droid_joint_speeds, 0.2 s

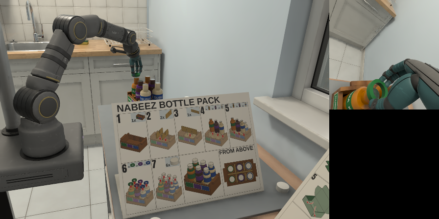R joints -43 31 2 76 8 37 -15, 444 425 191, 0 0 -100, 58 82 0, 34, tips 12 14 104, 18 62 105, 3 61 105. Torso joints 487. Base. Camera 219 -835 540, 26 88 -39, 96 -28 2

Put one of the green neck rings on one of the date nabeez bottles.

[0.04, 0.02, 0.03, -0.02, 0.05, 0.02, -0.04, 0.76, 0.000, 0.000, 0.000, 0.000, 0.000, 0.000, 0.000, 0.000, 0.000, 0.000, 0.000, 0.000, 0.00]
